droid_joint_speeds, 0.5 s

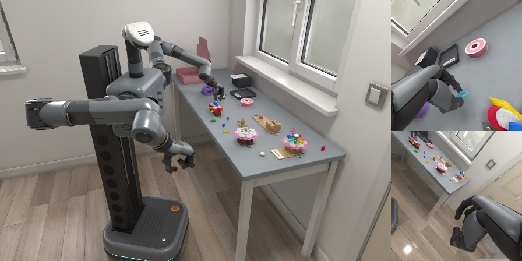R joints 89 147 -81 135 136 -64 -40, 344 -405 203, -1 0 -100, 74 67 -1, 8, tips 17 29 108, 25 63 109, 6 44 75, -13 40 67. L joints 78 137 -107 115 -114 41 -118, 342 581 37, 0 0 -100, -61 -79 0, 2, tips 16 -32 123, 24 -58 125, 6 -44 66, -13 -40 58. Torso joints 529. Base. Camera 546 -1099 757, -18 85 -49, 98 20 -1

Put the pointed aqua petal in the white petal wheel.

[0.00, -0.01, 0.00, 0.00, 0.00, 0.00, 0.01, 0.92, 0.000, 0.000, 0.000, 0.000, 0.000, 0.000, 0.000, 0.000, 0.000, 0.000, 0.000, 0.000, 0.17, -0.02, 0.50, 0.33, 0.08, 0.85, 0.44, 1.00, 0.000, 0.000, 0.000, 0.000, 0.000, 0.000, 0.000, -0.002, -0.004, 0.000, -0.002, -0.001, 0.000, 0.000, 0.000, 0.000]
